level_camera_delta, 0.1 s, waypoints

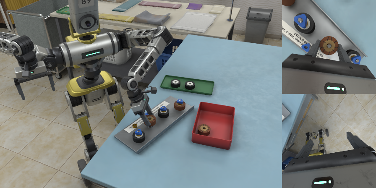R -452 610 885, 0 100 0, -89 0 -45, 110. L 1 830 945, 40 91 -10, -24 0 -97, 56. Base. Camera 891, -3 59 81, 100 5 0

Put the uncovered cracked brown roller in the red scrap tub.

R500500500 L501473500500500500490 B500500500
